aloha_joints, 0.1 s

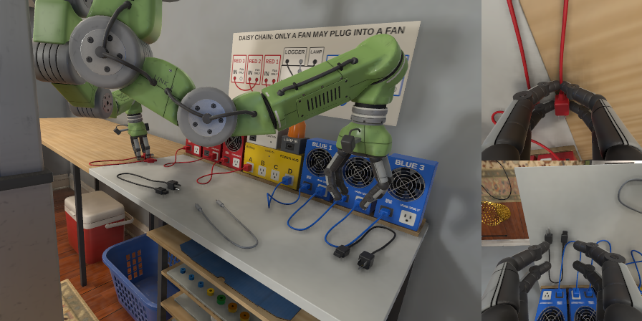R joints 44 -24 74 68 120 152 -16, 370 -455 153, 9 0 -100, 0 100 0, 36, tips 18 -26 146, 18 26 147, -18 26 147, -18 -26 146. L joints 42 -13 55 55 152 112 -4, 431 458 19, 17 -5 -98, 28 96 0, 0, tips 18 3 146, 18 -9 147, -18 -16 146, -18 18 146. Torso joints 755. Base. Camera -188 -612 344, 74 62 -26, 65 -75 9
[0.726, -0.221, 0.956, 0.967, 2.652, 1.958, -0.071, 0.00, 0.018, 0.003, 0.146, 0.018, -0.009, 0.147, -0.018, -0.016, 0.146, -0.018, 0.018, 0.146, 0.767, -0.413, 1.283, 1.192, 2.099, 2.652, -0.279, 0.28, 0.018, -0.026, 0.146, 0.018, 0.026, 0.147, -0.018, 0.026, 0.147, -0.018, -0.026, 0.146, 0.755, 0.000, 0.000, 0.000]

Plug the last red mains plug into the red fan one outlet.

[0.727, -0.228, 0.969, 0.973, 2.645, 1.974, -0.077, 0.00, 0.018, -0.021, 0.131, 0.018, 0.027, 0.124, -0.018, 0.018, 0.127, -0.018, -0.016, 0.128, 0.768, -0.413, 1.283, 1.192, 2.099, 2.653, -0.279, 0.28, 0.018, -0.026, 0.147, 0.018, 0.026, 0.147, -0.018, 0.026, 0.147, -0.018, -0.026, 0.146, 0.755, 0.000, 0.000, 0.000]
